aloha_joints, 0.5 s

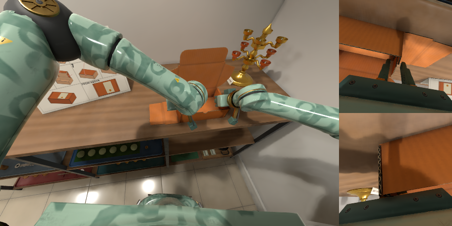R joints 79 57 -82 117 57 -72 82, 581 -228 25, 64 11 -76, -17 99 0, 9. L joints 120 -2 -119 103 92 -87 148, 520 -25 54, 57 9 -82, -17 99 -1, 28. Torso joints 221. Base. Head 2 54. Camera 192 2 444, 59 2 -81, 3 -100 0
[2.090, -0.034, -2.079, 1.799, 1.598, -1.516, 2.579, 0.25, 1.374, 0.987, -1.439, 2.049, 0.987, -1.262, 1.430, 0.08, 0.221, 0.000, 0.000, 0.000, 0.035, 0.942]

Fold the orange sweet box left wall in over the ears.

[2.107, 0.434, -1.942, 1.968, 1.878, -1.383, 2.110, 0.06, 1.358, 1.000, -1.432, 2.048, 0.963, -1.222, 1.434, 0.00, 0.221, 0.000, 0.000, 0.000, 0.033, 0.942]
